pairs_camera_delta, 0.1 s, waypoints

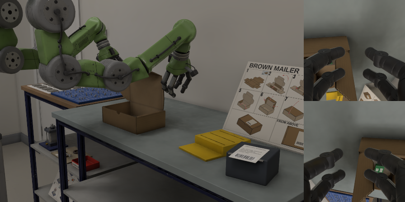R 90 -43 1443, -9 79 61, -75 34 -56, 30, tips 19 -23 146, 18 22 146, -18 23 146, -18 -23 146. L -154 -107 1710, 41 91 6, 71 -36 61, 28, tips 19 22 146, 18 -22 146, -18 -22 147, -18 22 146. Base. Camera 462, -1 -97 -23

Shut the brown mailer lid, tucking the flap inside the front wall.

R: position x=+0 y=-5 z=+19 rotation rx=-0.6 ry=-5.2 rz=-2.5 grip=+7 thumb thumb_x=+0 thumb_y=-3 thumb_z=+0 index index_x=+0 index_y=+4 index_z=+0 middle middle_x=+0 middle_y=+4 middle_z=+0 ring ring_x=+0 ring_y=-4 ring_z=+0 | L: position x=+20 y=-1 z=-2 rotation rx=+1.3 ry=+5.4 rz=+2.3 grip=+8 thumb thumb_x=-1 thumb_y=+4 thumb_z=+0 index index_x=+0 index_y=-5 index_z=+0 middle middle_x=+0 middle_y=-5 middle_z=+0 ring ring_x=+0 ring_y=+5 ring_z=+0 | base forward=+1 left=+0 turn_left=+0.0
